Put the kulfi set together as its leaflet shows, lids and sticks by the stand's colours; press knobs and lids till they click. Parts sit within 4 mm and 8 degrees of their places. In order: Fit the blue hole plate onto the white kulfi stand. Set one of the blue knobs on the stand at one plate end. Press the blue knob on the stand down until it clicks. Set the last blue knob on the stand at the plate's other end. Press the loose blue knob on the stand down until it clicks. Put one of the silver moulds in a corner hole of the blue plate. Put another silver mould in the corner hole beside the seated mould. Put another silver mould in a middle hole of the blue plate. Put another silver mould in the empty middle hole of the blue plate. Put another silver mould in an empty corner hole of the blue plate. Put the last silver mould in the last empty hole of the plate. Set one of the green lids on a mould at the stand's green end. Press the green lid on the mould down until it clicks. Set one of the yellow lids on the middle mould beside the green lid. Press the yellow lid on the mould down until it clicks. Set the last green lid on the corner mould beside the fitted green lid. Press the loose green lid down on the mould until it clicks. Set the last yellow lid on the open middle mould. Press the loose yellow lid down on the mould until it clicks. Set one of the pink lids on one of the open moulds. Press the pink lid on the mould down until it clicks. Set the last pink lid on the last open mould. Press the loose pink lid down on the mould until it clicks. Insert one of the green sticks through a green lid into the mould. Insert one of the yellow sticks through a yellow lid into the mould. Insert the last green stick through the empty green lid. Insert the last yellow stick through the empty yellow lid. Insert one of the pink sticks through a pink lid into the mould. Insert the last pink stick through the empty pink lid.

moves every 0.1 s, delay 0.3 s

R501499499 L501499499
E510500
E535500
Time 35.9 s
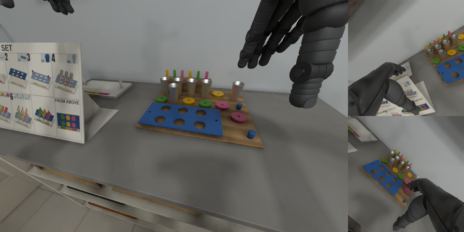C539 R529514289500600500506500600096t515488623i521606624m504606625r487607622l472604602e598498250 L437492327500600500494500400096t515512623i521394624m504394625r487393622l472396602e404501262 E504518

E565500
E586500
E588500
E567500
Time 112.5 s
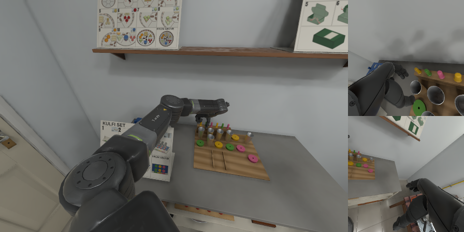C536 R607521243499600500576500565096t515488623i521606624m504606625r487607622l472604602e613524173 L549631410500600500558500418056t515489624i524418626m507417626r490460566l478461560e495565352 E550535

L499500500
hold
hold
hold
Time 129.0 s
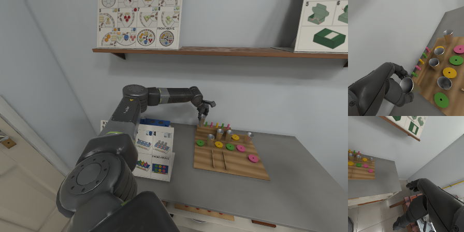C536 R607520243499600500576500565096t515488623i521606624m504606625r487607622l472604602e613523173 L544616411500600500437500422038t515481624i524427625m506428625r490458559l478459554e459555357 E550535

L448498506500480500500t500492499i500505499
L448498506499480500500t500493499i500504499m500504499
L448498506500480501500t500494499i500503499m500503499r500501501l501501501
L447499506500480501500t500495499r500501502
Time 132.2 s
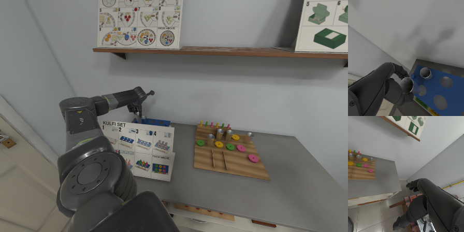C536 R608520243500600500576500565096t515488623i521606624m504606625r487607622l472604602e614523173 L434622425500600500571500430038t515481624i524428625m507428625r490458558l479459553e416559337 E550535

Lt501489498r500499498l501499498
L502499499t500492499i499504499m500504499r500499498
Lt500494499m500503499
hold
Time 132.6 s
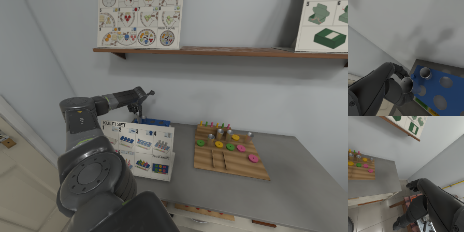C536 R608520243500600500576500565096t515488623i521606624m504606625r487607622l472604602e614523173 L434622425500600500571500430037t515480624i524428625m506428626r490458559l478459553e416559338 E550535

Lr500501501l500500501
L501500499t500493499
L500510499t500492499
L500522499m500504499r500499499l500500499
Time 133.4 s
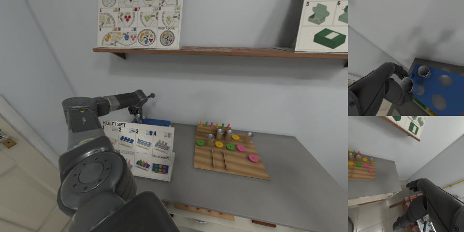C536 R608520243500600500576500565096t515488623i521606624m504606625r487607622l472604602e614523173 L434628425500600500571500430038t514481624i523428625m506428625r490458558l478459553e416559338 E550535

L501518499
L501514498
L500507499
L500501499
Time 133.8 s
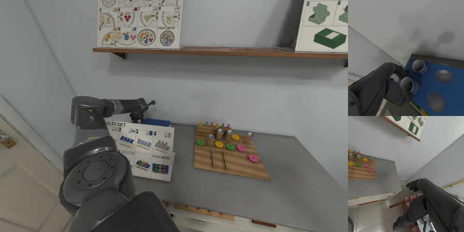C536 R608520243500600500576500565096t515488623i521606624m504606625r487607622l472604602e614523173 L434640425500600499571499430038t514481624i523428625m506428625r490457558l478459552e420560341 E550535

hold
hold
hold
Lt500496500i500502500m500502500
Lt501500500i500500501m500501500
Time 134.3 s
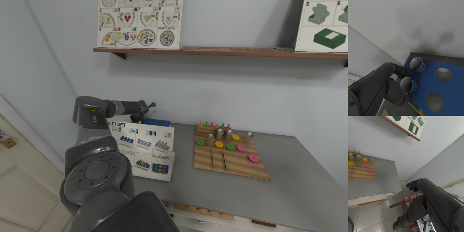C536 R608520243500600500576500565096t515488623i521606624m504606625r487607622l472604602e614523173 L434643425500600500571500430038t514481624i523428625m506428625r490457558l478459552e421560342 E550535

Lt500501500i500499500m500499500
Lt500502500i500498500m500498500
Lt500502500i500498500m500497500
Lt500503500i500497500m500497500
L501499499t500503500i500496500m500495500r500501503l500500502
Li500496500r500502504l500500503
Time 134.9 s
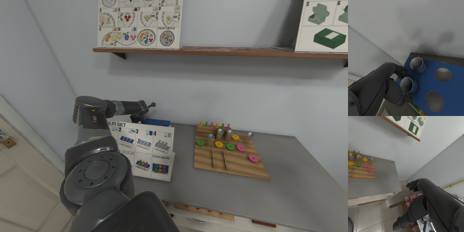C536 R608520243500600500576500565096t515488623i521606624m504606625r487607622l472604602e614523173 L434643425500600500571500430041t514483625i524426626m506427626r490457558l478459552e421560342 E550535

Lr500500504l500500503
Lt501500500r500499503l501502505
L500491500r500500502l501502503
L500478500r500500502l501501503
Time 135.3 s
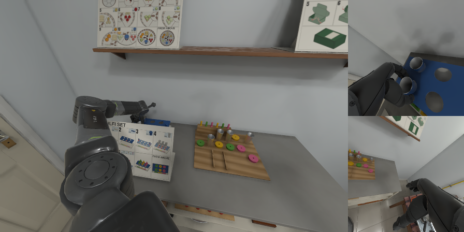C536 R608520243500600500576500565096t515488623i521606624m504606625r487607622l472604602e614523173 L434644425500600500571500430049t514486625i524422626m506422626r490459560l478459554e421561342 E550535

L502463499
L506450497r500501501
L515447495t500503500i500497500m500497500r500501501
L528451491500501500500r500501501
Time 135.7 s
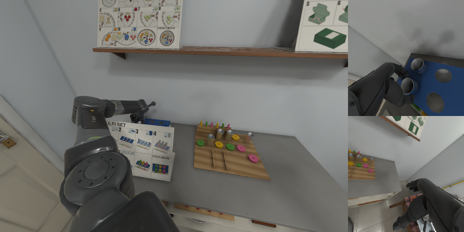C536 R608520243500600500576500565096t515488623i521606624m504606625r487607622l472604602e613523173 L434640425500600500571500430050t515486624i524421626m506421626r490458564l479461558e420560341 E550535

L541464488r500501501
L552479487500502500500
L558492485500503501500
L560500484499503501500
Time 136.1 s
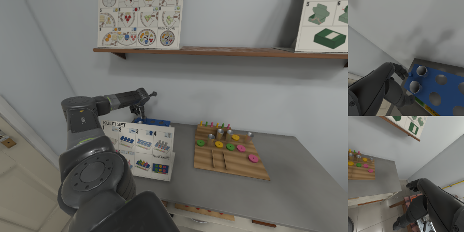C536 R608520243500600500576500565096t515488623i521606624m504606625r487607622l472604602e614523173 L440621423500600500571500430054t515488625i524419626m506419626r490459565l479461559e417559338 E550535

L560504484499503500500
L559505484e529497519
L557505484500502500500e532497518
L558504484500502500500e535497518
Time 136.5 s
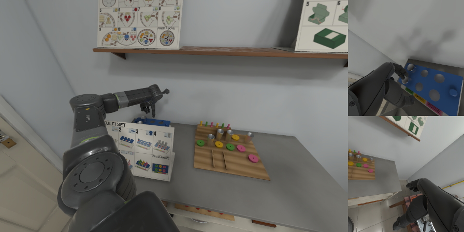C536 R608520243500600500576500565096t515488623i521606624m504606625r487607622l472604602e613523173 L464616417500600500568500427055t515488624i524418626m506418626r490460566l479461559e426558345 E550535

L559505483500503500500e538500517
L558504484e540500514
L557505484500502500500e542500513
L558505483500503500500e545500511
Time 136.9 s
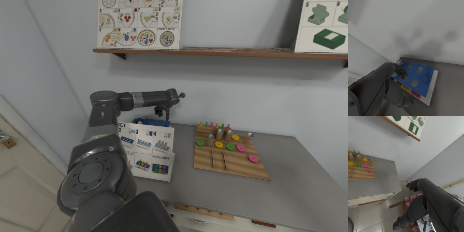C536 R608521243500600500576500565096t515488623i521606624m504606625r487607622l472604602e613524173 L485619412500600500566500425055t515488624i524418626m506418626r490460566l479461559e436558350 E550535

L558504483500503500500
L558504483500503500500
L558504483
L558505484500502499500
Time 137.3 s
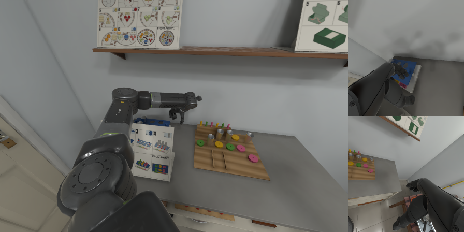C536 R608520243500600500576500565096t515488623i521606624m504606625r487607622l472604602e613523173 L508621406500600500564500423055t515488624i524418626m506418626r490460566l479461559e453557356 E550535

L557505484500502499500e552503495
L556504483500503500500e553503492
L554504484500503500500e552504488
L548507485e547507486
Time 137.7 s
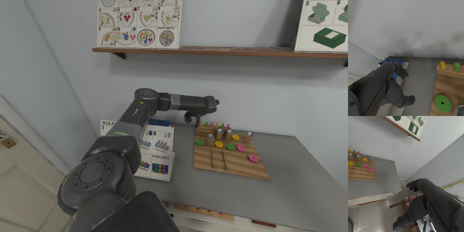C536 R607520243500600500576500565096t515488623i521606624m504606625r487607622l472604602e613523173 L532623400500600500561500421055t515488624i524418626m506418626r490460566l479461559e473559357 E550535

L539507489501502499500
L526512492
L513512496
L504511498
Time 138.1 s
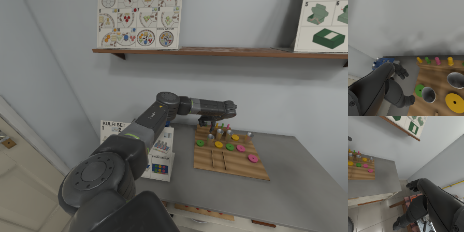C536 R607521243499600500576500565096t515488623i521606624m504606625r487607622l472604602e613524173 L554626394499600499559500419055t515488624i524418626m506418626r490460566l479461559e494562353 E550535

L500507500
L499504500
L499503499
hold
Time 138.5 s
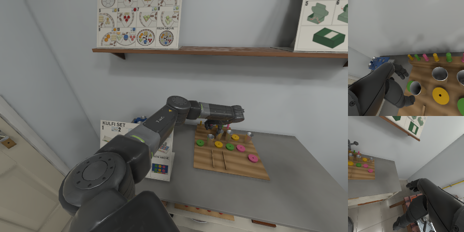C536 R607520243499600500576500565096t515488623i521606624m504606625r487607622l472604602e612523173 L561631392500600500558500418055t515488624i524418626m506418626r490460566l479461559e502565350 E550535

L499500499
hold
hold
L499499500
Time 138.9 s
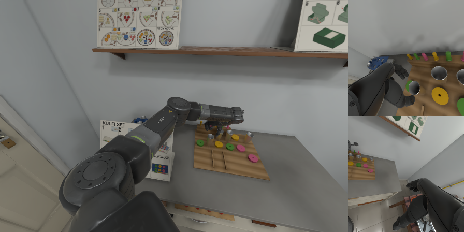C536 R607520243499600500576500565096t515488623i521606624m504606625r487607622l472604602e613523173 L562632392500600500558500418055t515488624i524418626m506418626r490460566l479461559e502566350 E550535

L499501500
L500508500
L500516499
L500521499
L500522500t500497500i500503500m500503500
L499519500500500500500t500494500i500505500m500506500
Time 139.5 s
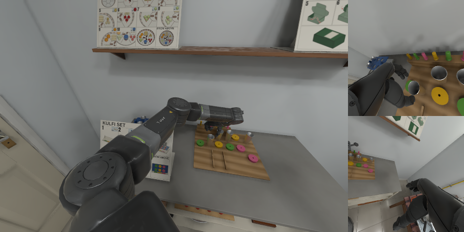C536 R607520243499600500576500565096t515488623i521606624m504606625r487607622l472604602e613523173 L562634392500600500558500418055t515488624i524418626m506418626r490460566l479461559e502566349 E550535

L499515499i500505500
L499508500t500495500i500505500m500506500
Lt500496500i500506500m500505500
Lt500496500
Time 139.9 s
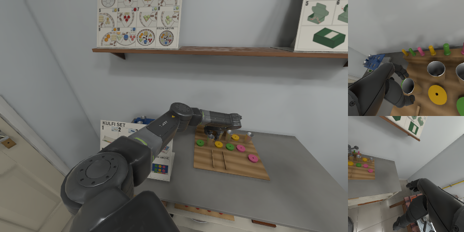C536 R607520243499600500576500565096t515488623i521606624m504606625r487607622l472604602e613523173 L562643392500600500558500418050t515486625i524421626m506421626r490460566l479461559e504571348 E550535

L499499499t500496499i500503499m500503499
Lt501487498i499505499m500506498r500499498l500500498
Lt501482496i499507498m500508497r500500497
Lt501485497r500500497l501500497
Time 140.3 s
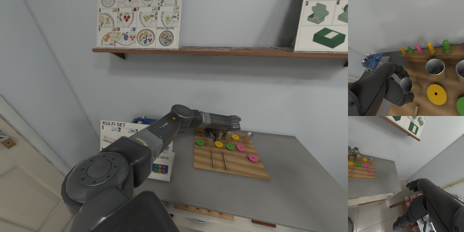C536 R607520243499600500576500565096t515488623i521606624m504606625r487607622l472604602e613523173 L562645392500600500558500418040t515482625i524427626m506427626r490460566l479461559e505573347 E550535

Li499508499m500508498r500500497
Lt500488498i499507499r500500497l501499498
Lt500489498m500507498r500500497l500500498
Lt500490498i500505499m500506498r500500497l500500498
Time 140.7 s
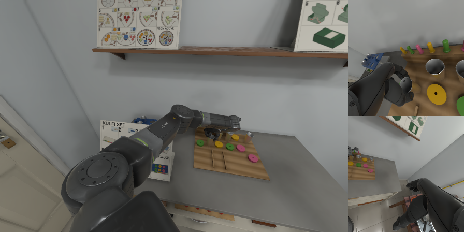C536 R607520243499600500576500565096t515488623i521606624m504606625r487607622l472604602e613523173 L562645392500600500558500418037t516479624i524428625m506428625r490460563l479461557e505573347 E550535

L498499500t500491499m500505499l500500498
Lt500492499i500504499r500499498l500499498
Lt500493499m500504499
Li499503500l500499499
